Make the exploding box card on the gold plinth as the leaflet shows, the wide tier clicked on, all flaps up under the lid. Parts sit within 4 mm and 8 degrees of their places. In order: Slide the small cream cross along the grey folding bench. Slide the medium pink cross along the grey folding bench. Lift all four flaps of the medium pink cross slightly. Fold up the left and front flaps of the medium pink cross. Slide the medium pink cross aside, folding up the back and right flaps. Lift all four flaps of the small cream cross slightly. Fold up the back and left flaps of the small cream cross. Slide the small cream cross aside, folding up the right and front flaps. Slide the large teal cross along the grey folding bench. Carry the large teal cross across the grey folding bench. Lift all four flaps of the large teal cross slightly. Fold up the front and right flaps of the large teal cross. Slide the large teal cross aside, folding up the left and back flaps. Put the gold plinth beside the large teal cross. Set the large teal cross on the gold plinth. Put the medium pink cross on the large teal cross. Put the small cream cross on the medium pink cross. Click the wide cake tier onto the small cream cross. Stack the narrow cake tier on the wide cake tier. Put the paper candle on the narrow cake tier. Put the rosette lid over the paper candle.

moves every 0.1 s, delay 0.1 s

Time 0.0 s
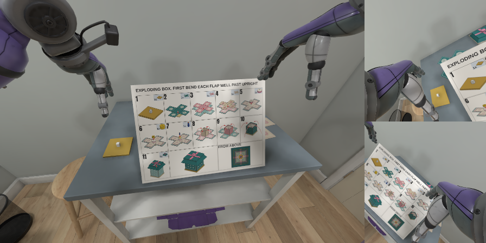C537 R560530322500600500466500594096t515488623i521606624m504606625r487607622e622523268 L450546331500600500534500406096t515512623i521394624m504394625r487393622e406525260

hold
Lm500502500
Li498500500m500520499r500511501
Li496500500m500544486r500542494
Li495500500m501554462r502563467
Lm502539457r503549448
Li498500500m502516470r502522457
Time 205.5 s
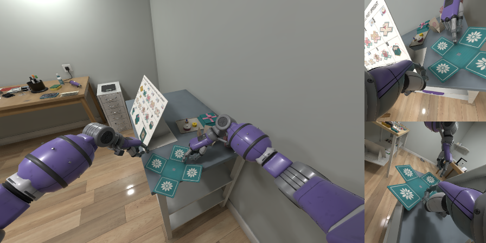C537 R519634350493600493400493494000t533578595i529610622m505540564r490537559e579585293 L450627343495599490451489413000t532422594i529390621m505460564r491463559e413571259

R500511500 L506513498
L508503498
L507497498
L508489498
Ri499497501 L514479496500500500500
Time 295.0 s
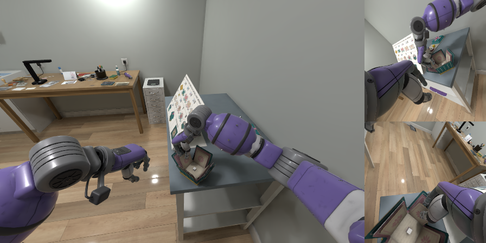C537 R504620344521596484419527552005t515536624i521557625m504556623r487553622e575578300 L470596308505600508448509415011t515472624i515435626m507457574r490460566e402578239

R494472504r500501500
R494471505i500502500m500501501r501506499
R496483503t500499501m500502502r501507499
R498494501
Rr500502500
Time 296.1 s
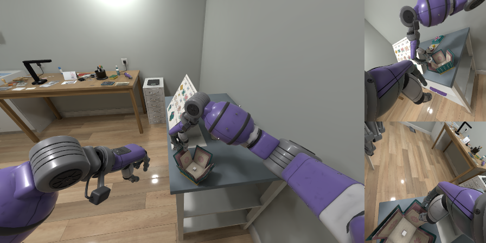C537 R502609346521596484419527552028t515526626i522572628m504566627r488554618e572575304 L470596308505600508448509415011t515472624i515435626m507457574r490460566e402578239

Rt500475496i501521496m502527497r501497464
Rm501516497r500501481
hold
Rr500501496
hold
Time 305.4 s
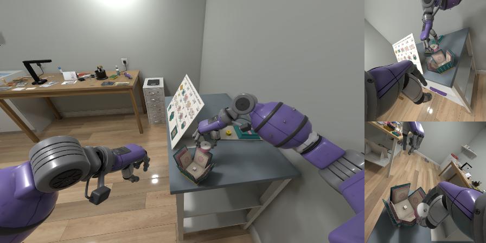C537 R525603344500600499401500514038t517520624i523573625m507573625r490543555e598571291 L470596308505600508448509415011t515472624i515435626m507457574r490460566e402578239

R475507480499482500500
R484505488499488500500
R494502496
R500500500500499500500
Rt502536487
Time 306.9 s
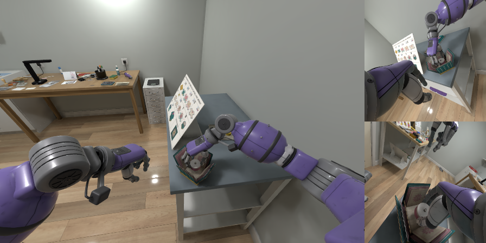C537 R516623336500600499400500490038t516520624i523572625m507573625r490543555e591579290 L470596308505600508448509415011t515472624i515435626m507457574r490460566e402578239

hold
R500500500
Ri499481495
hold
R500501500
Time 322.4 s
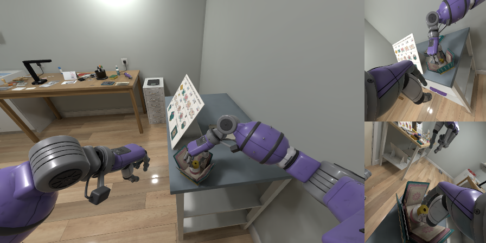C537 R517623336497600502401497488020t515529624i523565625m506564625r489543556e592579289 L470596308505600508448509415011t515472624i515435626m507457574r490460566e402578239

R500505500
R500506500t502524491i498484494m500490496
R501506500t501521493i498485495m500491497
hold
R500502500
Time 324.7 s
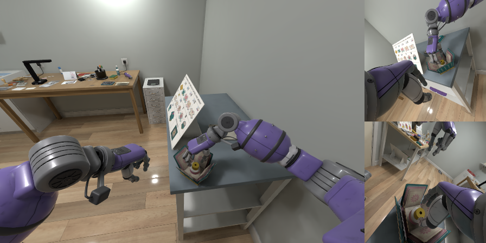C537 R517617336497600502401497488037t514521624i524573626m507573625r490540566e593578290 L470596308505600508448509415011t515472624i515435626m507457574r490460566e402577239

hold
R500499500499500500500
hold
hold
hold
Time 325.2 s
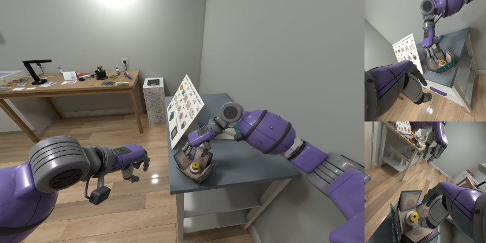C537 R517610336497600502401497488037t514521624i524573626m507573625r490540566e594574292 L470596308505600508448509415011t515472624i515435626m507457574r490460566e402578239

Rt500497501i499504501m499496498
Rt500487502i497515502m499483488
Rt500476501i495525500m499472468
Rt501474498i495525497m500478459
Rt501481497i494517496m501490466
Rm501498485
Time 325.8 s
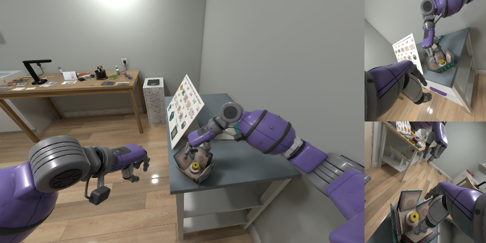C537 R517610336497600502401497488059t514498626i519598626m505545593r490540566e594574292 L470596308505600508448509415011t515472624i515435626m507457574r490460566e402578239

Rm500499494
Rm500500497
hold
hold
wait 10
R516493513502507498500t500501500i500493502
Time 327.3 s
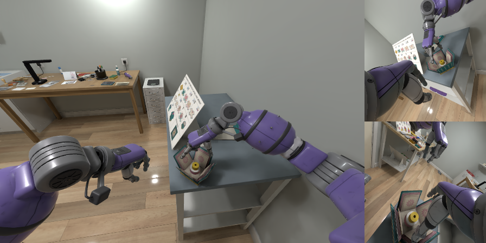C537 R517610336497600502401497488071t515488623i515606623m506543575r490540566e594574292 L470596308505600508448509415011t515472624i515435626m507457574r490460566e402578239

R533488527504514497500t500506501i500487502
R543488534504518498500t500512501i500483501
R544493535504519501500t500515501i500488500
R546496534503519504500t500512500i500489500
R544497531502517506500t500512500i500488500
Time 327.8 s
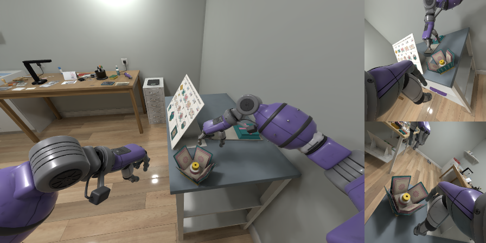C537 R534605351499600508401498514048t515502625i515587625m506543575r490540566e600569289 L470596308505600508448509415011t515472624i515435626m507457574r490460566e402578239

R530498519501511504500t500512500i500488500
Rt500512500i500488500
Rt500510500i500488500
Rt500509500i500495500
Rt500509500i500495500
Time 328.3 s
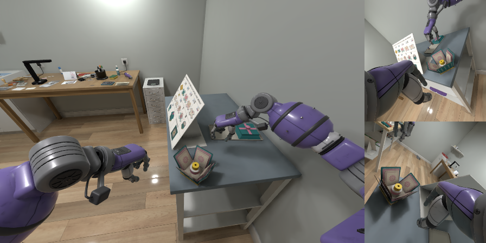C537 R544605357496600509404494527021t515519625i515568626m506543574r490540566e605567286 L470596308505600508448509415011t515472624i515435626m507457574r490460566e402578239

Rt500503499i500493499 B502499500
Rt499500500i500499500 B511498500
R500501501t500503500i499500500 B523495499
R500502503500500500500t500511498i501491497m500500499r500500499 B529494499
Rt500501500i499500500r500501500 B524495499
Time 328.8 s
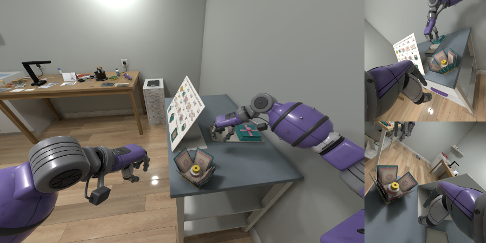C537 R544605358496599509404494526013t515526624i515565625m506543574r490540566e605567285 L470596308505600508448509415011t515472624i515435626m507457574r490460566e402578238

Rt500500501i500502501m500501500
Rm500500501r500500501
Ri500502500
hold
hold
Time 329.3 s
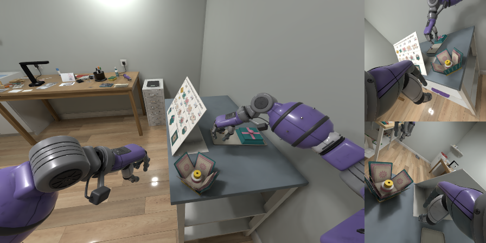C537 R544605358496599510404493526011t515528625i515565625m506543575r490540566e605567286 L470596308505600508448509415011t515472624i515435626m507457574r490460566e402578240

Rt500500499
hold
hold
hold
hold
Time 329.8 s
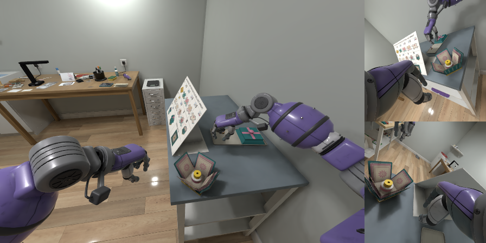C537 R544605357496599509404494526011t515528624i515565625m506543575r490540566e605567286 L470596308505600508448509415011t515472624i515435626m507457574r490460566e402578239

R507505517501507500500
R515510534502514499500
R518513543502518499500
R519513544502519499500
R518513544502519499500
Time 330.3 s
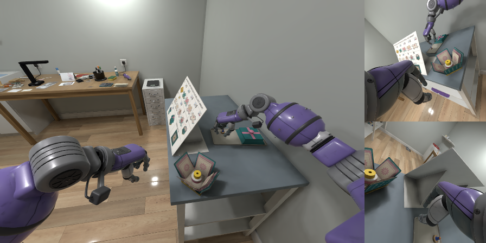C537 R550609371499599512410494544011t515528624i515565625m506543575r490540566e601569288 L470596308505600508448509415011t515472624i515435626m507457574r490460566e402578239

R518512543502518498500
R519513544503519498500
R519513544503519498500
R519513544503519498500
R517511542503518498500
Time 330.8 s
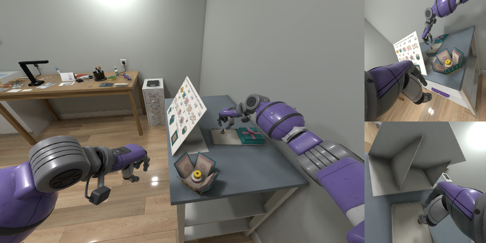C537 R559615393505599514429494570011t515528624i515565625m506543575r490540566e590570297 L470596308505600508448509415011t515472624i515435626m507457574r490460566e402578239

R511507527502512499500
R504503511
hold
hold
R500515500501500499500
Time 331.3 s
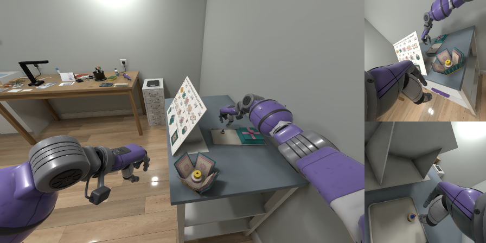C537 R563618402508599515439493579011t515528624i515565625m506543575r490540566e580568304 L470596308505600508448509415011t515472624i515435626m507457574r490460566e402578239

R500529500
R500533500
R501523501
R500512500
R500504500
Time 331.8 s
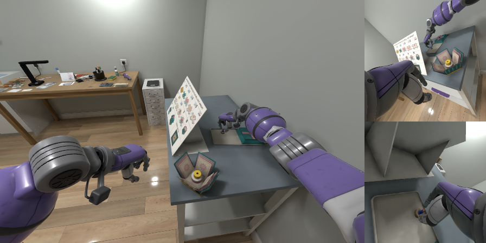C537 R563629402508598515439493579011t515528624i515565625m506543575r490540566e576570305 L470596308505600508448509415011t515472624i515435626m507457574r490460566e402578239

R500501500500500499500
Rt500502500i500498500
Rt500504500i500496500
hold
Rt500503500i500496500
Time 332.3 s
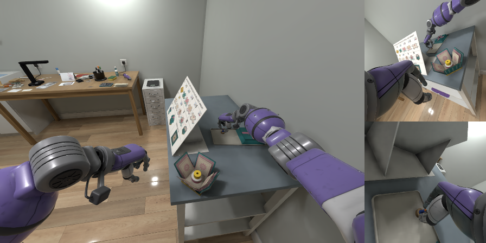C537 R563630402509598515439493579007t515531624i516562625m506543575r490540566e575570305 L470596308505600508448509415011t515472624i515435626m507457574r490460566e402578239

Rt500503500i500496500
Rt500503500i501496500
Rt500503500i501496500
Rt500503500i501496500
Rt500503500i500496500
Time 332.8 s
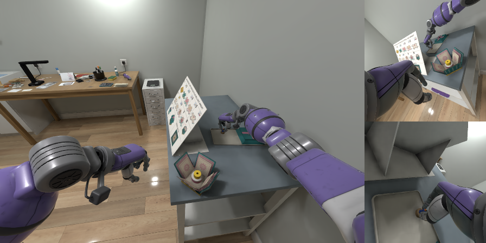C537 R563630402509598515439493579000t515535624i516557625m506543575r490540566e575570305 L470596308505600508448509415011t515472624i515435626m507457574r490460566e402578239

Rt500499500i500499500
Rt500504499i500495498m500500499r500500499
Rt500509497i501492496m500500497r500500497
R500499500t501512496i502490496
R500493500m500500497r500500497
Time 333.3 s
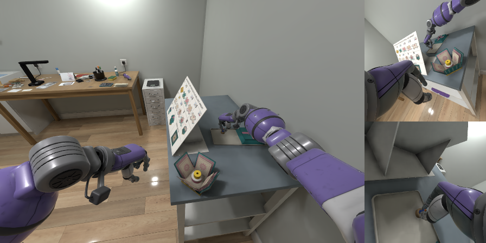C537 R563630402509598515439493579000t515536624i516554625m506543573r490540564e575570305 L470596308505600508448509415011t515472624i515435626m507457574r490460566e402578239

R500485500m500500497r500500497
R500476500m500500497r500500497
R500473500t501509497m500500497r500500497
R500479500
Rm500500497r500501497
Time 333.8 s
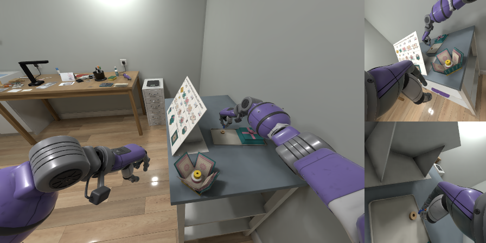C537 R563620402509598516439493579000t515537624i517555625m506544568r490540560e579569304 L470596308505600508448509415011t515472624i515435626m507457574r490460566e402578239

hold
Rm500500497r500501498
R499499497500499501500
R494494481501493501500m500501498r500501499
R488488462501487502500e540508472
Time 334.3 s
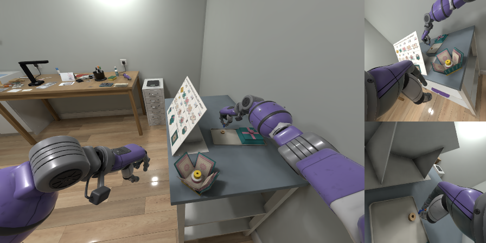C537 R563619401508598516438493578000t515537624i517555625m506544565r490542557e581569303 L470596308505600508448509415011t515472624i515435626m507457574r490460566e402578239

R483485450501483502500
R481484447500481502500
R479484449499481502500
R478484451499482502500
R476485451499482501500
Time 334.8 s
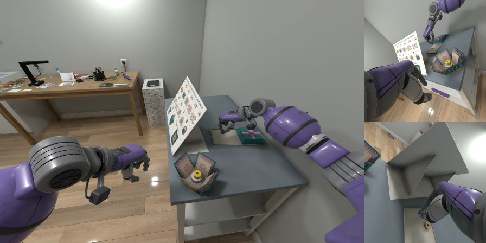C537 R554611376501598519418490556000t515537624i517555625m506545564r490542556e600570289 L470596308505600508448509415011t515472624i515435626m507457574r490460566e402578239

R475486451499481500500
R473487452499481500500
R471489452499481500500t502510497m500500499r500501499
R469491454498481500500
R468494456498481499500
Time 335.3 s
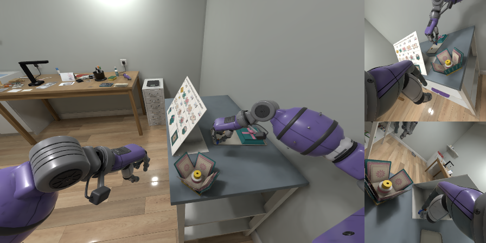C537 R540605352496598518404491527000t515537624i517555625m506545563r490543556e609566281 L470596308505600508448509415011t515472624i515435626m507457574r490460566e402578239

R465497457498481499500
R463499458498481499500
R462503460497481498500
R463505464497482498500
R476504478498489499500
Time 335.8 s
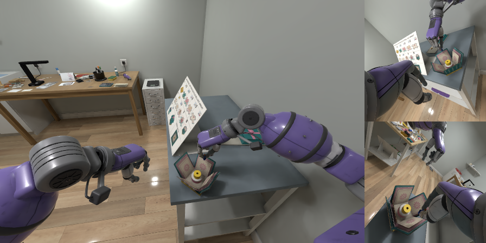C537 R522604330494599513400495495000t515537624i517555625m506545563r490543555e606569283 L470596308505600508448509415011t515472624i515435626m507457574r490460566e402578239

hold
R500500499
R500500500
R500502500
R500511500501499501500
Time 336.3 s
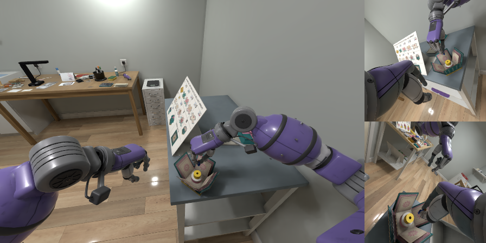C537 R518605326494599511401495488000t515537624i517555625m506545563r490543555e603572285 L470596308505600508448509415011t515472624i515435626m507457574r490460566e402578239

R501520500502499503500
R501525500
R500523500
R499519500
R500514500
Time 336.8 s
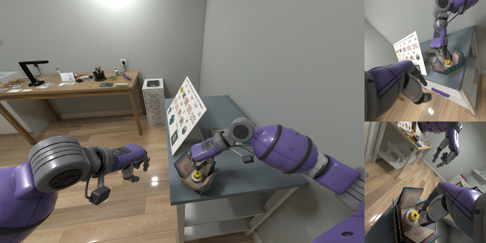C537 R518615326491599513401492487000t515537624i517555625m506545563r490543555e603575281 L470596308505600508448509415011t515472624i515435626m507457574r490460566e402578239

hold
R500503500
hold
hold
R500501500
R500503500501500500500
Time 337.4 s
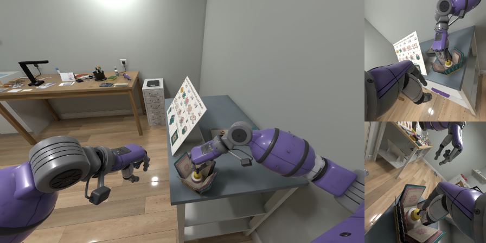C537 R518618326491599513401493487000t515537624i517555625m506545563r490543555e603576281 L470596308505600508448509415011t515472624i515435626m507457574r490460566e402578239

R500505500
R500506500
hold
hold
hold
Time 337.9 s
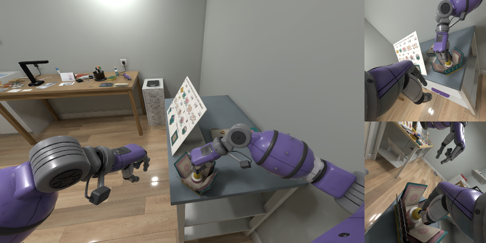C537 R518620326491599514401493487000t515537624i517555625m506545563r490543555e603577280 L470596308505600508448509415011t515472624i515435626m507457574r490460566e402578239

hold
hold
R501500500
R501500499
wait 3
R500503500
R500505500
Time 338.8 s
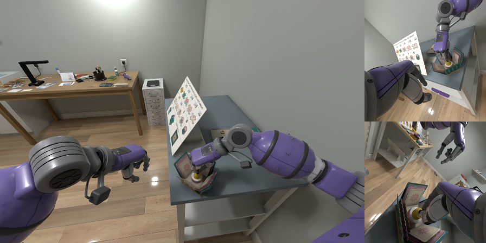C537 R518620326491599514401493487000t515537624i517555625m506545563r490543555e603576280 L470596308505600508448509415011t515472624i515435626m507457574r490460566e402578239

R500505500t503510497
hold
hold
hold
Rt501505499i500495499
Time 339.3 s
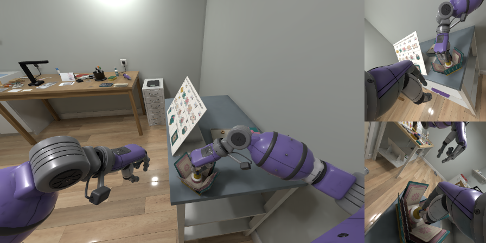C537 R518621326491599514401493487000t516537624i517555625m506545563r490543555e603577280 L470596308505600508448509415011t515472624i515435626m507457574r490460566e402578239

Rt499500500i500499500
Rt500499500i500501500
Rt500498500i500501500
Rt501498500i500502500
Rt501497500i500503500
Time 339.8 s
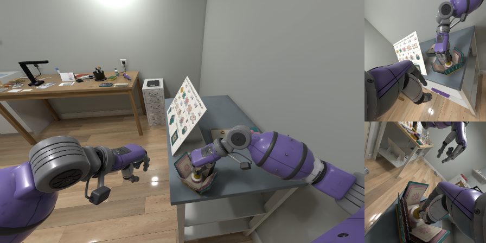C537 R518621326491599514401493487001t516535624i517557626m506545563r490543555e603577280 L470596308505600508448509415011t515472624i515435626m507457574r490460566e402578239

Rt500497500i500504500
Ri499505500m500499505r500498504
Rt499498500m500499504r500497506
Rm500499508r500498508
R500496500i499501500
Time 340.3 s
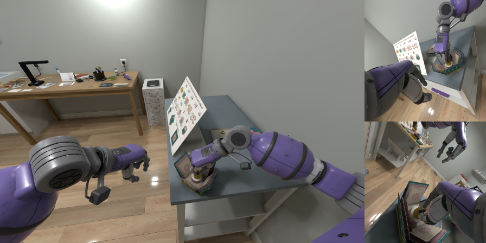C537 R518621326491599514401493487007t516531624i516562626m506544567r490541560e603577280 L470596308505600508448509415011t515472624i515435626m507457574r490460566e402578239

R500489500m500501504r500500504
R500480500m500500502e504489505
R500471500m500500502
R500472500m500500502r500500501
R500485500
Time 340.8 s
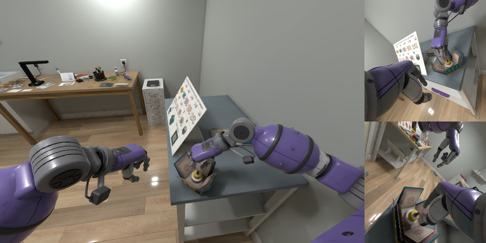C537 R518612326491599514401493487007t515531624i515563626m507543573r490540565e604573282 L470596308505600508448509415011t515472624i515435626m507457574r490460566e402578239

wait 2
R500500500
Lt500504501i500494501m499500505r500500501
Lt500516502i501481502m499496521r500502513
Lt500530501i501470500m498475542r498490539
Lt500533498i504472498m497452543r497454553
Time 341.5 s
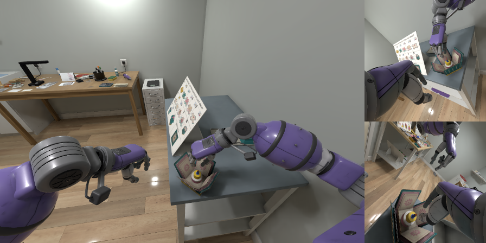C537 R518610326491599514401493487007t515531624i515563626m507544574r490540566e604572282 L470596308505600508448509415020t515477626i515427627m506457582r490461570e402578239

Lt500524496i505479496m499444526r497436539
Li504489498m500467510r499447514
Lm501481500r501477500
Li501499500r501491498
Lt500501500m500495499
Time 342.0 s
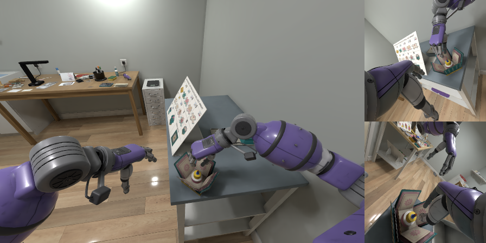C537 R518610326491599514401493487007t515531624i515563626m507544574r490540566e604572282 L470596308505600508448509415096t515511623i521394624m504398626r487397623e402578239

Rt500499500i500501500
Rt499493502i500509502m499500507r500499502
Rt499479503i501521502m498506526r500499518
Rt500468501i503533500m497531545r498515543
Rt501466497i505531497m495554541r497547552
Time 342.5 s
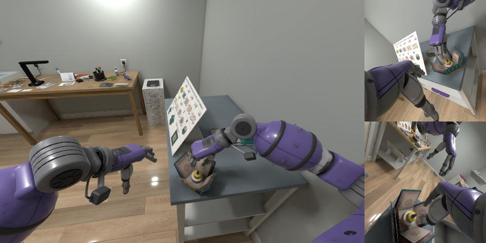C537 R518610326491599514401493487021t514522626i515573628m507544585r490538572e604572282 L470596308505600508448509415096t515512623i521395624m504393625r488394621e402578239

Ri505520496m498547522r497564534
Rm502528505r500545511
Rt500496499m502515500r501520499
Rr500509498
R500500501499503501500 L502501501499498499500
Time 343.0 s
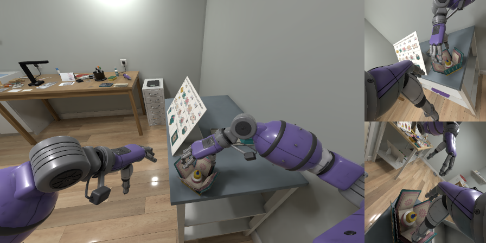C537 R518610326491599514401493487096t515489623i521601626m503601626r488600623e604572282 L470596308505600508448509415096t515512623i521395624m504393625r488394621e402578239

R502499502497509503500r500504499 L508505506498493494500
R504499503495515504500 L514509511496488490500
R504498503495518505500 L517511513495486487500
R504498503495518505500 L517510512495485487500
R505496503494518505500 L516511512496485488500
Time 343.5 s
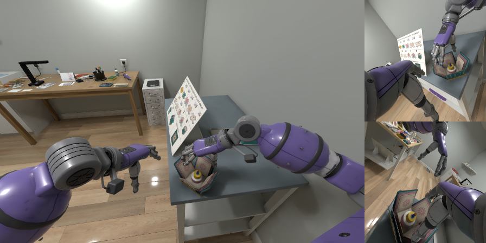C537 R519610327488599510401488506096t515488623i521601626m504606626r488606621e607571280 L475599312516599504462510408096t515512623i521395624m504393625r488394621e406582241

R505496503494518506500 L516511512496485488500
R505495504494517506500 L516511512496486488500
R506495504494517506500 L517511512495485487500
R507494503494517505500 L517511512495485488500
R507494502493517506500 L517511512496485488500
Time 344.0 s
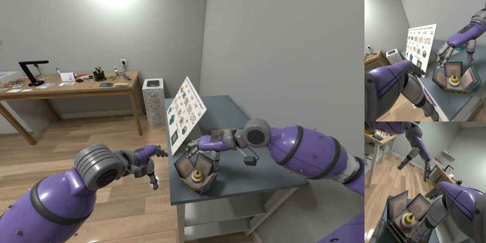C537 R521607329481598504409481537096t515488623i521601626m504606626r488607621e612568275 L484605318537593503489507401096t515512623i521395624m504393625r488394621e416591241

R507494503493517506500 L516512511496485488500
R507495503493517506500 L514510510496487489500
R508495503493517506500 L509506506498493493500
R509496502493517506500
R510497501492517506500
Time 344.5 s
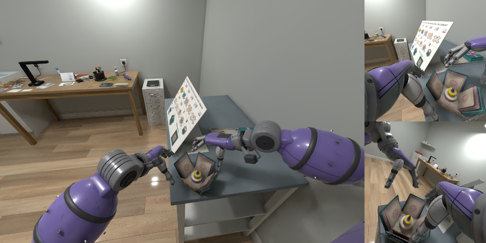C537 R525604330471596499427478565096t515488623i521601626m504606626r488607621e616563271 L492609323553585506512500401096t515512623i521395624m504393625r488394621e426598241

R510498501492517506500
R511499501492516506500
R512501500491517506500
R512503500491516505500
R512505499491516505500
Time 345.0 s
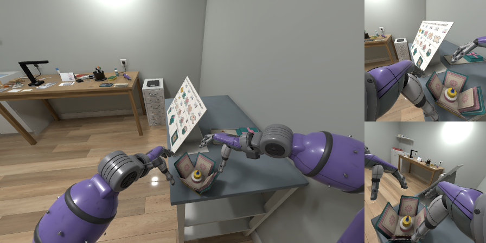C537 R530603330460592496453483586096t515488623i521601626m504606626r488607621e620561265 L492609323553585507512500401096t515512623i521395624m504393625r488394621e426598241

R513507498491516506500
R514509497490516506500
R516513497490516505500
R515514497491514504500
R509509497495508502500
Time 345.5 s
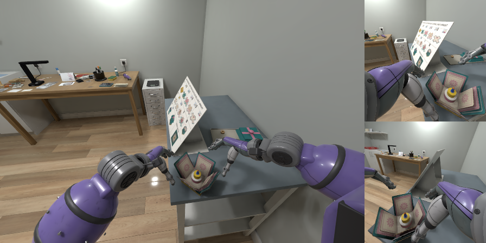C537 R536607329450586494480496598096t515488623i521601626m504606626r488607621e619568256 L492609323553585507512500401096t515512623i521395624m504393625r488394621e426598241

R503503499498503501500
hold
hold
hold
R496513499 L504513500
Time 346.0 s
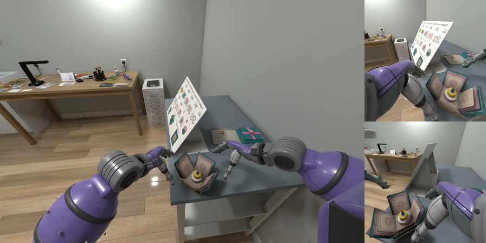C537 R538609329447585493488500599096t515488623i521601626m504606626r488607621e619570253 L492609323553585507512500401096t515512623i521395624m504393625r488394621e426598241

R493525499 L507525501m500501500
R492527499 L508528501
R494518500t500502501i500503500m500498500r500498500 L507519501500499500500t500498501i500502501m500503500r500503500
R495511500 L507512501t500495501i500503501m500501500
R496507499i500499500r500497500 L508508501t500486503i500508502m500504500r500505500
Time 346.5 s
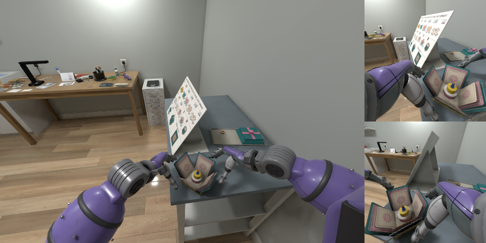C537 R536618328447585493487500599096t515488623i521602625m504606626r488606621e616576252 L495618323553585506512500401096t515512623i521395624m504395625r488394621e429601238

R495504499t500504501i500497501r500496500 L509503501t500496501i500503500m500504500
R494502499t500512503i500491502m500496500r500494500 L509501501t500492502i500504501m500503500r500504500
R494501499t500505500i500496500 L508500501t500504499i500500499m500502500
R495500499t500502500i500497500m500496500r500495500 L508500501t500501499i500504500m500505500r500505500e503500504
R495500500t500499499i500499499m500495500 L508500501
